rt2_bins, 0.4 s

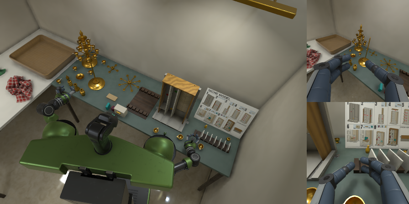R 474 -512 866, 89 -36 -29, -34 -93 12, 12, tips 0 -15 146, 12 14 146, -12 15 147. L 501 436 1221, 91 25 -35, 26 -97 0, 34, tips 0 26 145, 12 -25 147, -12 -25 146. Base. Camera -217 -183 2276, 56 2 -83, 14 -99 6

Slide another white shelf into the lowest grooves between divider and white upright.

0 138 98 116 150 115 125 230 128 128 128 128 128 128 128 128 128 128 127 128 128 128 128 187 128 128 128 128 128 128 128 128 128 128 128 128
